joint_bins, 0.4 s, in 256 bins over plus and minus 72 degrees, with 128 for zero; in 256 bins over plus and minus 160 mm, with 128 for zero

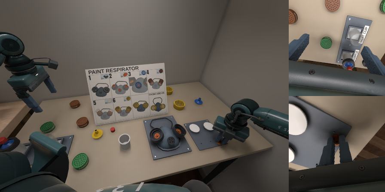R joints 80 37 -96 87 -98 79 -114, 502 -186 861, 0 -2 -100, -24 -97 2, 11. L joints 123 106 -99 110 89 -114 -53, 270 535 1060, 1 0 -100, -84 -54 -1, 110. Torso joints 409. Base. Head 23 38. Camera 108 34 1349, 72 31 -62, 39 -92 0

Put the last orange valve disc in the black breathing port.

132 130 130 135 129 130 132 20 128 128 128 128 128 128 128 255 128 128 128 128 128 128
